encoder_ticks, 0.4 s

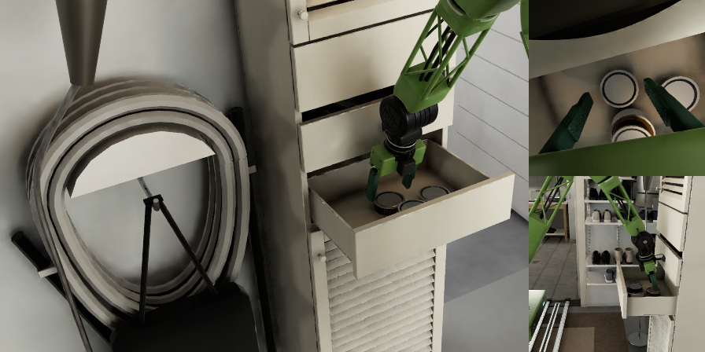R joints -4 26 122 -3 15 6, 754 41 53, 30 1 -95, 1 -100 0, 88. Torso joints 540. Camera -293 726 869, 80 -30 -52, -40 -91 -11
2006,2340,3442,2011,2214,2119,88,540

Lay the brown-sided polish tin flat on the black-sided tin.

2008,2352,3447,2010,2195,2117,88,540
